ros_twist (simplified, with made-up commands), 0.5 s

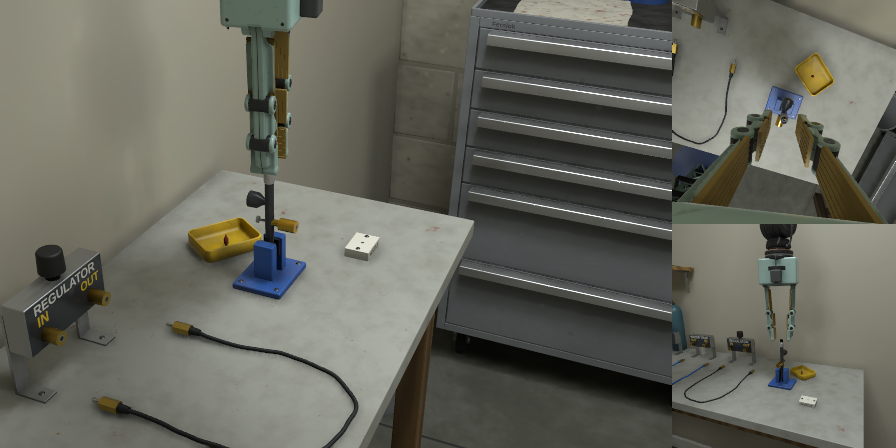R 779 -370 195, 0 0 -100, 19 -98 0, 40. Camera 373 479 606, 30 -82 -48, -93 -36 3

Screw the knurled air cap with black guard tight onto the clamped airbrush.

twist: {linear: {x: -0.087, y: 0.044, z: 0.106}, angular: {x: -0.19, y: -0.38, z: 0.00}}
gripper: {position: 0.040}
